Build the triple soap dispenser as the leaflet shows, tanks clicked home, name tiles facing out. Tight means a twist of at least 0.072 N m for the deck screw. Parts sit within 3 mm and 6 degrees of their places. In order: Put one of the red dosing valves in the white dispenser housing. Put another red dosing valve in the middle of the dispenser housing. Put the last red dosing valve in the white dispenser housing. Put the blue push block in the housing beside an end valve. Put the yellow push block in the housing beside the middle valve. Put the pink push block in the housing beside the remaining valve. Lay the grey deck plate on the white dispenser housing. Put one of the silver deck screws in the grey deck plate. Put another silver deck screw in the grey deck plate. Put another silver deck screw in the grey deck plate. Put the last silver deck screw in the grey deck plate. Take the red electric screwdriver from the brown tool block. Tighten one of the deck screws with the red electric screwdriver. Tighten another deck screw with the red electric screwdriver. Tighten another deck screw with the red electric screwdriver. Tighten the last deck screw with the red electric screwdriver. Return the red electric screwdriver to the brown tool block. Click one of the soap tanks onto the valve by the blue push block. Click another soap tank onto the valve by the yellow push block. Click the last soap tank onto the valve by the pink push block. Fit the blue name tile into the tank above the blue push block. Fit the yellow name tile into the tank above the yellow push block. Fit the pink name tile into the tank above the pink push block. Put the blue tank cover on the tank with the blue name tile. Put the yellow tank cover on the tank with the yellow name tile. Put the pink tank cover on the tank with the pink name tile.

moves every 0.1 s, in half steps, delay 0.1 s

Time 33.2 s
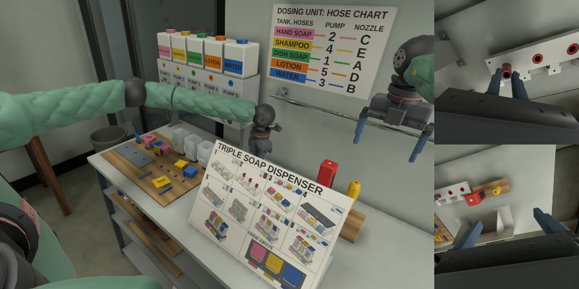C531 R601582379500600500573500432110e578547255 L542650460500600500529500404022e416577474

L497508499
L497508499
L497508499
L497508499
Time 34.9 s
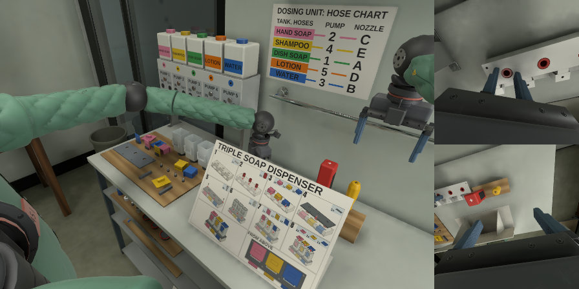C531 R601582379500600500573500432110e578547255 L542657460500600500529500404032e417581473

L497492499
L497476499
L492458498e506484499
L470446496499494498500e483476511
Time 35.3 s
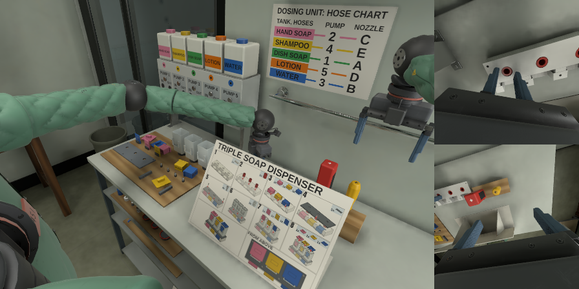C531 R601582379500600500573500432110e578547255 L541654460500600500529500404032e416580473

L443446492500488500504
L410456490500480500500
L389464488500474500508
L385454490500468500500
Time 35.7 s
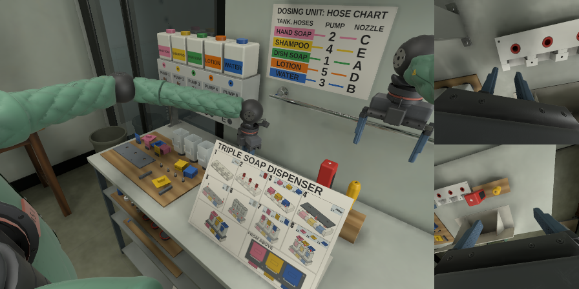C531 R601582379500600500573500432110e578547256 L527644458500600500540500408040e405574479

L390440490498462501504e412478528
L393432493498460501500e417470523
L394438499498460501503
L391470505498462501500
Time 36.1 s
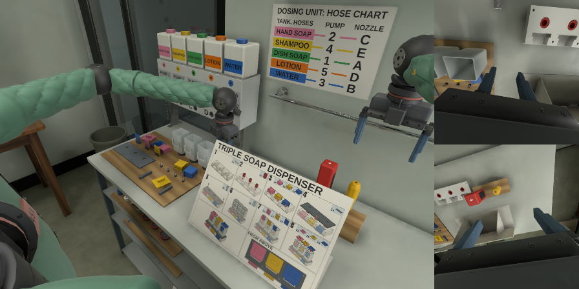C531 R601582379500600500573500432110e578547255 L503632456501600501564500423047e383568486

L389508511498464501500
L391544517498470501500e407522506
L407564517498478501503
L428572515501484502500
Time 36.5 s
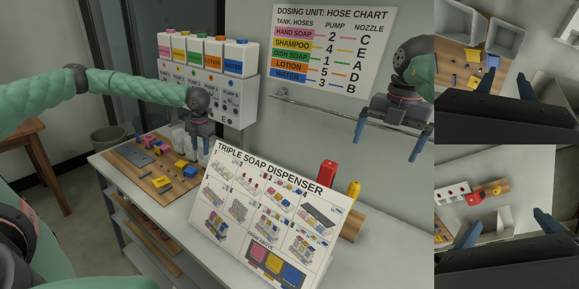C531 R601582379500600500573500432110e578547256 L480636459501600500581499441050e360569489

L452564508501490502500
L475548505
L489530501
L496512500
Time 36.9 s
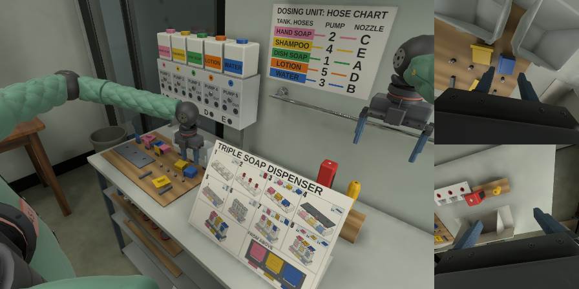C531 R601582379500600500573500432110e578547255 L472649461500600500585500447050e350575489

hold
hold
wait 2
L499498498
hold
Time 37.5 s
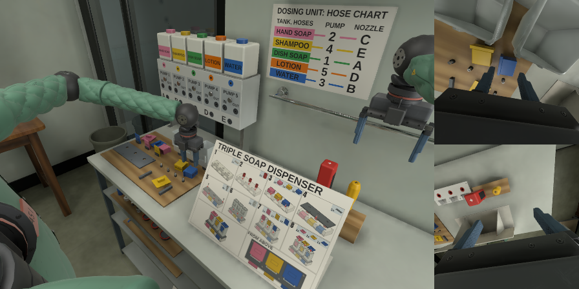C531 R601582379500600500573500432110e578547256 L471650461500600500585500447050e349576488

hold
L497500499
L497518499500498500500
L497536499500496500500e511518499
L497540499e511518499
